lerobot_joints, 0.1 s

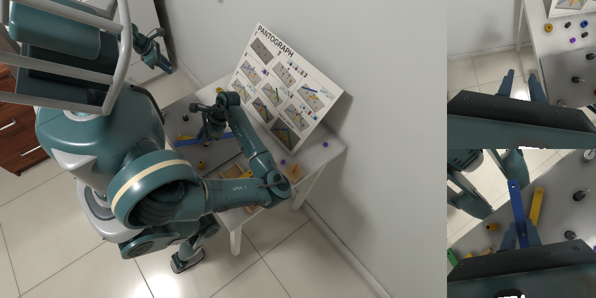R joints 57 19 -78 105 -91 90 -73, 274 21 78, -46 20 -87, 42 91 -1, 21. L joints 90 105 -112 132 -108 44 6, 344 370 113, 46 -20 -86, -41 -91 -1, 31. Torso joints 372. Base. Camera 59 -480 928, 26 43 -87, 82 -57 -4
{"right_j1.pos": 57.0, "right_j2.pos": 19.0, "right_j3.pos": -77.9, "right_j4.pos": 105.3, "right_j5.pos": -91.3, "right_j6.pos": 89.9, "right_j7.pos": -72.6, "right_grip.pos": 19, "left_j1.pos": 90.1, "left_j2.pos": 105.1, "left_j3.pos": -111.5, "left_j4.pos": 131.8, "left_j5.pos": -108.2, "left_j6.pos": 44.2, "left_j7.pos": 6.1, "left_grip.pos": 28, "t1.pos": 371.9, "forward.pos": 0.0, "left.pos": 0.0, "turn_left.pos": 0.0}

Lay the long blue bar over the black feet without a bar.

{"right_j1.pos": 56.0, "right_j2.pos": 12.0, "right_j3.pos": -78.8, "right_j4.pos": 102.6, "right_j5.pos": -96.6, "right_j6.pos": 84.9, "right_j7.pos": -59.3, "right_grip.pos": 14, "left_j1.pos": 90.1, "left_j2.pos": 105.1, "left_j3.pos": -111.5, "left_j4.pos": 131.7, "left_j5.pos": -108.2, "left_j6.pos": 44.1, "left_j7.pos": 6.0, "left_grip.pos": 28, "t1.pos": 371.9, "forward.pos": -0.2, "left.pos": 0.1, "turn_left.pos": 0.0}
